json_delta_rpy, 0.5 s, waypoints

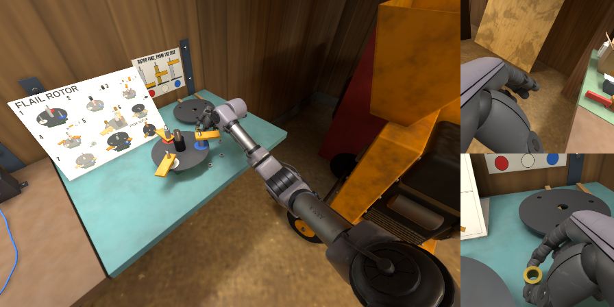R 674 -572 52, 42 43 -80, 72 -69 0, 6, tips 14 31 124, 22 60 125, 5 44 64, -12 41 57, -27 39 52. L 538 460 248, 71 41 -57, 50 -87 0, 96, tips 15 12 123, 26 -105 124, 5 -106 125, -16 -106 122, -40 -102 103. Base. Head -58 45. Camera 203 -69 581, 37 -60 -71, -85 -53 0

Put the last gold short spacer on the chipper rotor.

{"right": {"position": {"x": -8.4, "y": 34.2, "z": 130.5}, "rotation": {"roll": 0.8, "pitch": 1.4, "yaw": -5.2}, "grip": 0.00, "thumb": {"thumb_x": 3.4, "thumb_y": 15.1, "thumb_z": -4.5}, "index": {"index_x": -0.9, "index_y": -13.6, "index_z": -5.4}, "middle": {"middle_x": 0.0, "middle_y": 1.0, "middle_z": -1.7}, "ring": {"ring_x": 0.0, "ring_y": 1.0, "ring_z": -0.9}, "little": {"little_x": 0.0, "little_y": 1.0, "little_z": -0.8}}, "left": {"position": {"x": 0.3, "y": -0.2, "z": 0.1}, "thumb": {"thumb_x": 0.0, "thumb_y": -0.1, "thumb_z": 0.0}, "index": {"index_x": 0.0, "index_y": 0.1, "index_z": 0.0}, "middle": {"middle_x": 0.0, "middle_y": 0.1, "middle_z": 0.0}}}
